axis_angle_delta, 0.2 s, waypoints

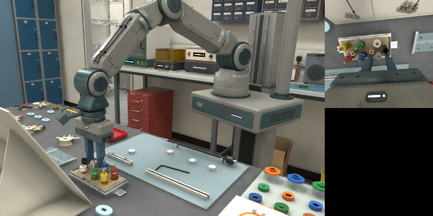R 685 64 39, 1 0 -100, 28 -96 0, 36. Camera 922 724 385, -56 -79 -27, -82 57 2

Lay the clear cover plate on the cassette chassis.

position: 0.0 0.0 1.1
